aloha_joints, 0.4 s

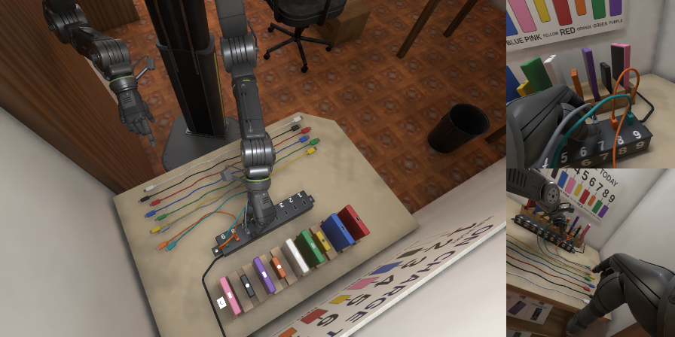R joints 7 10 -51 113 -9 -60 35, 407 81 142, 18 24 -96, 88 39 26, 60, tips 13 -11 103, 13 88 104, 5 36 63, -9 33 56, -18 33 50. L joints 16 12 14 70 13 -36 33, 613 376 70, 44 -30 -85, -71 -70 -12, 4, tips 11 -28 105, 13 -52 106, 6 -37 54, -8 -36 48, -18 -35 43. Torso joints 937. Base. Camera 763 405 759, -42 -6 -90, -16 99 1
[0.287, 0.204, 0.250, 1.216, 0.220, -0.624, 0.580, 0.05, 0.011, -0.028, 0.105, 0.013, -0.052, 0.106, 0.006, -0.037, 0.054, -0.008, -0.036, 0.048, -0.018, -0.035, 0.043, 0.122, 0.169, -0.892, 1.968, -0.151, -1.054, 0.614, 0.75, 0.013, -0.011, 0.103, 0.013, 0.088, 0.104, 0.005, 0.036, 0.063, -0.009, 0.033, 0.056, -0.018, 0.033, 0.050, 0.937, 0.000, 0.000, 0.000]

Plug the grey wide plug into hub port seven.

[0.283, 0.223, 0.200, 1.203, 0.159, -0.602, 0.687, 0.00, 0.013, -0.036, 0.103, 0.014, -0.044, 0.104, 0.006, -0.037, 0.055, -0.008, -0.035, 0.049, -0.017, -0.034, 0.045, 0.122, 0.168, -0.893, 1.967, -0.151, -1.053, 0.613, 0.75, 0.013, -0.010, 0.103, 0.013, 0.089, 0.104, 0.006, 0.037, 0.063, -0.009, 0.034, 0.056, -0.018, 0.033, 0.050, 0.937, 0.000, 0.000, 0.000]
